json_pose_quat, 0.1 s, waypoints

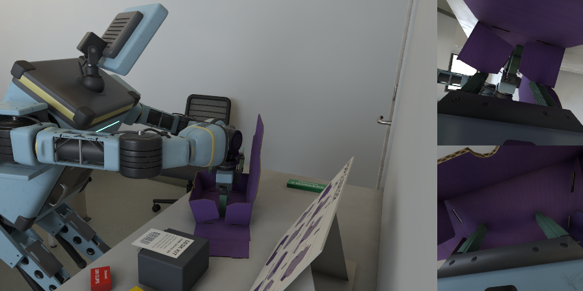R 563 -5 15, 1 0 -100, -11 99 0, 104. L 543 103 82, 10 -94 -31, 99 12 -6, 87. Base. Camera 733 -1002 510, -18 94 -29, 98 20 4
{"right": {"position": [0.563, -0.005, 0.015], "rotation": [0.003, -0.055, 0.998, 0.000], "gripper": 0.104}, "left": {"position": [0.543, 0.103, 0.082], "rotation": [0.423, 0.524, 0.618, -0.405], "gripper": 0.087}, "base": [0.000, 0.000, 0.000]}

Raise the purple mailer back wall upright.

{"right": {"position": [0.565, -0.007, 0.019], "rotation": [0.001, -0.054, 0.999, 0.003], "gripper": 0.095}, "left": {"position": [0.550, 0.101, 0.061], "rotation": [0.428, 0.549, 0.604, -0.387], "gripper": 0.062}}
